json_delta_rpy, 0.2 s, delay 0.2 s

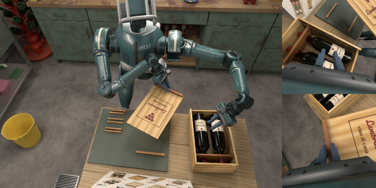R 247 192 172, 21 45 -87, 91 -42 1, 15. L 462 430 166, 17 -54 -83, -95 -32 1, 26. Base. Camera 1056 194 1158, -60 -12 -79, -13 99 -5

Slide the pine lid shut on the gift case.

{"right": {"grip": 0.00}, "base": {"forward": -12.9, "left": 11.2, "turn_left": 2.8}}
